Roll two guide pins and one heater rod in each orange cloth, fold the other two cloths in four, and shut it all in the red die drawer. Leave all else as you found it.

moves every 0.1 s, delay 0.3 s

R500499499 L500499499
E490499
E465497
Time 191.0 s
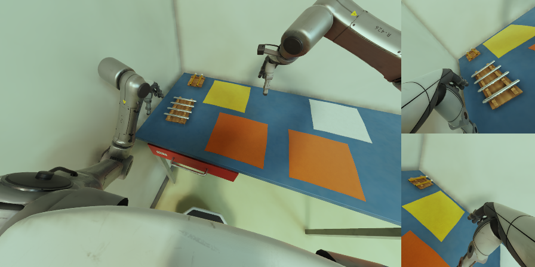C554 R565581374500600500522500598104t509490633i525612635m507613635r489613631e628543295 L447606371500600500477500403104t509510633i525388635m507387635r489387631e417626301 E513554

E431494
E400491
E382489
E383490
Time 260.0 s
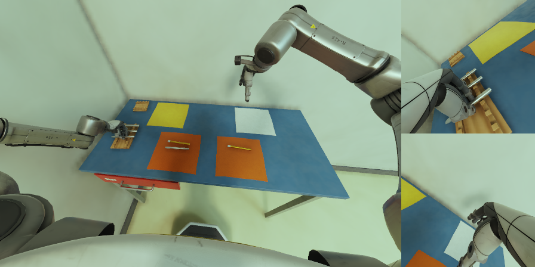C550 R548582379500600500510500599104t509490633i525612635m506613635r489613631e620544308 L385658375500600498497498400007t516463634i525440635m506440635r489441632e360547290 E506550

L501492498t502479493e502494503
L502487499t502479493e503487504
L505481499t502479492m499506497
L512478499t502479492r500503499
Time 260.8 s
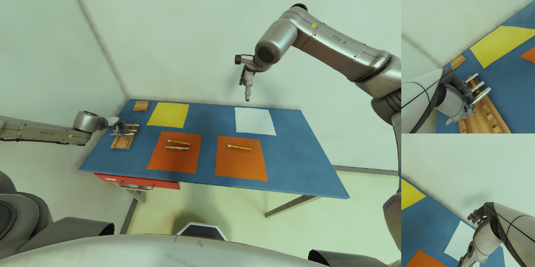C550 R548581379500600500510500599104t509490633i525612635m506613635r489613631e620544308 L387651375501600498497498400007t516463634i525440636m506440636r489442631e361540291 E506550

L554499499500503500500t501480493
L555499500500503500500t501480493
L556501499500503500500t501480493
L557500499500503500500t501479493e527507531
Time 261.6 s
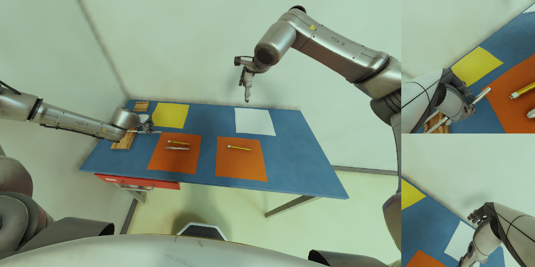C550 R548582379500600500510500599104t509490633i525612635m506613635r489613631e620544308 L431647375500600498491498400007t516463634i525440635m506440635r489442631e374539309 E506550

L540503499501502500500t500480493
L535504499500502500500t500480493
L532509499t500480493
L530515499t500480493
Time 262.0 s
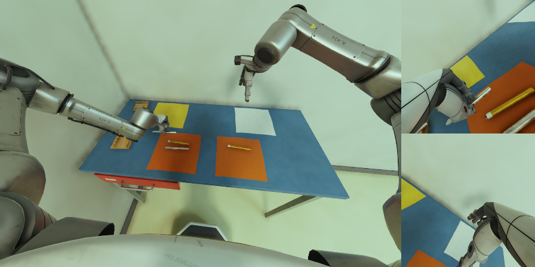C550 R548582379500600500510500599104t509490633i525612635m506613635r489613631e620544308 L452648375500600498486498401007t516463634i525440635m506440635r489442631e385542320 E506550

L523518498t500480493e521519512
L515516499t500480493e517516509
L507513499501500499500t500480493e510513505
L502511499t500480493e505511502
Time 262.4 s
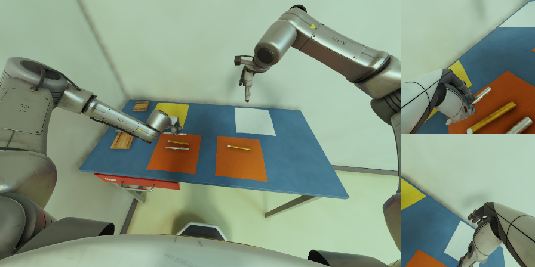C550 R548582379500600500510500599104t509490633i525612635m506613635r489613631e620544308 L466653375500600498484498401007t516463634i525440635m506440635r489442631e395547327 E506550

L500507499t500480493m500505498e503509501
L499505499t500480493
L499503498t500480493r500504498
L500500499t500480493
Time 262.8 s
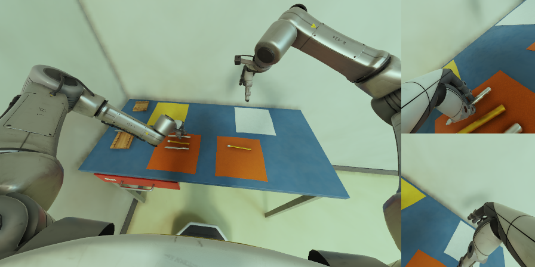C550 R548582379500600500510500599104t509490633i525612635m506613635r489613631e619544308 L470659375500600498484498401007t516463634i525440635m506440635r489442631e399552329 E506550

Lt499480493
Lt499480493r500503499
Lt499480493r500502499
Lt499480493
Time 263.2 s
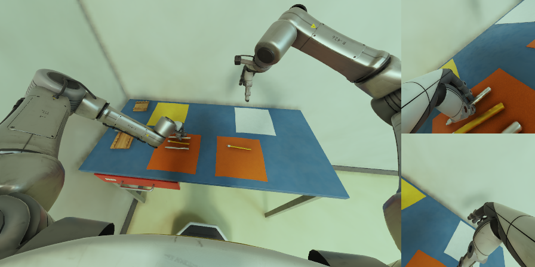C550 R548582379500600500510500599104t509490633i525612635m506613635r489613631e620544308 L470661375500600498484499401007t516463634i525440635m507440636r489443631e399554329 E506550

Lt499480493
L499498499t499480493
Lt499480493
Lt499480493
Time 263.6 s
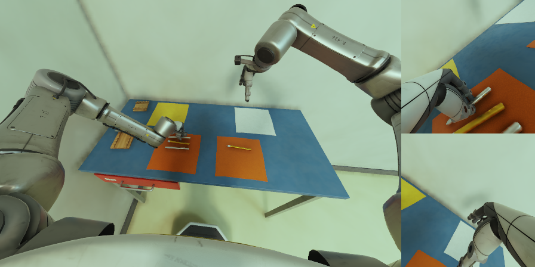C550 R548582379500600500510500599104t509490633i525612635m506613635r489613631e620544308 L470661375500600498484499401007t516463634i525440635m507440636r488443631e399554329 E506550

Lt499480493
Lt499480493
Lt499490497i499506498m500503499r500501499
Lt500501500i500501500m500501500r500501500
Li500499500m500499500r500499500
Li500499500
Lt500500499i500499500m500498500r500498500
